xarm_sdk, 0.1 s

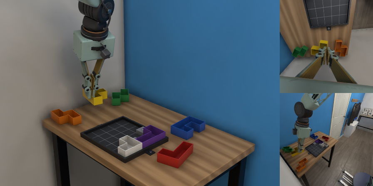R 853 513 110, 7 27 -96, -97 23 0, 1. Camera 127 -513 607, 64 67 -37, 72 -69 0
arm.set_servo_cartesian([853.0, 512.7, 109.6, -179.8, 16.3, -103.3])
arm.set_gripper_position(3)

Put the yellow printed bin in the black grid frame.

arm.set_servo_cartesian([850.8, 494.0, 111.5, -180.3, 16.0, -94.5])
arm.set_gripper_position(0)
